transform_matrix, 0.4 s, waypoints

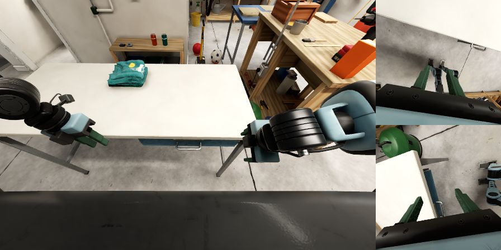R 375 -204 903, 30 0 -95, -95 0 -30, 80. L 378 302 924, 0 -26 -96, 0 -96 26, 41. Base. Head 0 55. Camera 184 0 1304, 57 0 -82, 0 -100 0
right matrix: -0.004 -0.954 0.298 0.375 -1.000 0.004 -0.001 -0.204 -0.001 -0.298 -0.954 0.903; gripper: 0.080
left matrix: 1.000 0.001 0.005 0.378 0.002 -0.965 -0.262 0.302 0.004 0.262 -0.965 0.924; gripper: 0.041
base: 0.000 0.000 0.000
head: 0.000 0.958

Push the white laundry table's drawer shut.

right matrix: -0.004 -0.977 0.212 0.373 -1.000 0.004 0.000 -0.266 -0.001 -0.212 -0.977 0.919
left matrix: 1.000 0.001 0.004 0.378 0.002 -0.965 -0.261 0.302 0.003 0.261 -0.965 0.924
